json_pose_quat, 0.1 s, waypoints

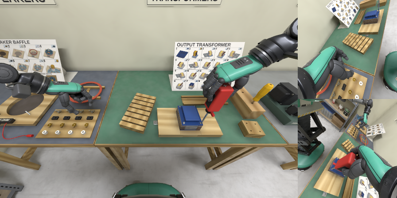R 380 -235 247, -1 0 -100, 0 100 0, 36, tips 14 22 124, 21 73 125, 5 73 125, -12 66 122, -28 67 109. L 401 265 166, -12 -12 -99, -71 70 1, 26, tips 15 -18 125, 15 -75 126, 6 -43 74, -10 -40 66, -22 -39 60. Base. Head 0 42. Camera 120 0 516, 68 0 -73, 0 -100 0
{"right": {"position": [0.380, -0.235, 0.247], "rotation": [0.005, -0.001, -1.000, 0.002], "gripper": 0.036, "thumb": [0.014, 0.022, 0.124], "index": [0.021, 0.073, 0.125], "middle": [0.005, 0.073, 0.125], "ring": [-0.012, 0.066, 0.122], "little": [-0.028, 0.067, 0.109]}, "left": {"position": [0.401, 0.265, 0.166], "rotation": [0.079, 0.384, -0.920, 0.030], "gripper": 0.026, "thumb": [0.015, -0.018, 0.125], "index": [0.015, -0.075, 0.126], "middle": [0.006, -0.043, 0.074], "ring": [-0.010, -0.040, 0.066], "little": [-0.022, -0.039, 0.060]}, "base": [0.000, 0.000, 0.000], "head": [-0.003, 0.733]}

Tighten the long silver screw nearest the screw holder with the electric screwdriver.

{"right": {"position": [0.381, -0.236, 0.243], "rotation": [0.003, -0.005, -1.000, 0.001], "gripper": 0.021, "thumb": [0.018, 0.054, 0.114], "index": [0.021, 0.053, 0.120], "middle": [0.005, 0.061, 0.122]}, "left": {"position": [0.402, 0.264, 0.165], "rotation": [0.080, 0.386, -0.919, 0.030], "gripper": 0.027, "index": [0.015, -0.076, 0.126], "little": [-0.021, -0.039, 0.060]}, "head": [-0.016, 0.729]}
